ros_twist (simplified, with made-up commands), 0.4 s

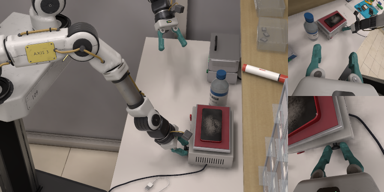R 572 50 34, 51 34 -79, 21 -94 -27, 21. L 443 318 226, 51 -61 -60, -71 -70 11, 72. Camera 834 -972 1198, -27 69 -67, 94 35 -1

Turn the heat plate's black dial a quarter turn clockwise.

right_twist: {linear: {x: 0.000, y: -0.004, z: 0.000}, angular: {x: 0.67, y: 0.13, z: 0.00}}
right_gripper: {position: 0.000}
left_twist: {linear: {x: 0.000, y: 0.000, z: 0.000}, angular: {x: 0.00, y: 0.00, z: 0.00}}
left_gripper: {position: 0.072}
